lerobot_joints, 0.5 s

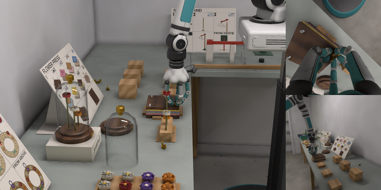R joints -26 44 120 0 15 -50, 439 186 73, 0 0 -100, 24 97 0, 23, tips 0 -19 147, 18 -6 146, 11 15 146, -11 17 147, -18 -6 146. Torso joints 864. Base. Camera 410 1856 730, 9 -93 -35, -100 -9 -1
{"j1.pos": -26.0, "j2.pos": 44.5, "j3.pos": 120.4, "j4.pos": 0.2, "j5.pos": 14.8, "j6.pos": -50.5, "grip.pos": 15, "thumb_x.pos": 0.0, "thumb_y.pos": -19.4, "thumb_z.pos": 146.8, "index_x.pos": 17.7, "index_y.pos": -6.5, "index_z.pos": 146.4, "middle_x.pos": 11.4, "middle_y.pos": 15.4, "middle_z.pos": 146.3, "ring_x.pos": -11.1, "ring_y.pos": 17.0, "ring_z.pos": 146.9, "little_x.pos": -18.0, "little_y.pos": -6.3, "little_z.pos": 146.4, "t1.pos": 864.1, "forward.pos": 0.0, "left.pos": 0.0, "turn_left.pos": 0.0}

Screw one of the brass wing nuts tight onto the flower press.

{"j1.pos": -26.3, "j2.pos": 44.3, "j3.pos": 120.8, "j4.pos": -0.7, "j5.pos": 14.7, "j6.pos": -16.6, "grip.pos": 14, "thumb_x.pos": 0.0, "thumb_y.pos": -19.8, "thumb_z.pos": 146.8, "index_x.pos": 19.2, "index_y.pos": -4.6, "index_z.pos": 147.0, "middle_x.pos": 11.6, "middle_y.pos": 15.5, "middle_z.pos": 146.2, "ring_x.pos": -12.0, "ring_y.pos": 14.1, "ring_z.pos": 145.9, "little_x.pos": -17.8, "little_y.pos": -6.4, "little_z.pos": 146.4, "t1.pos": 864.1, "forward.pos": 0.0, "left.pos": 0.0, "turn_left.pos": 0.0}
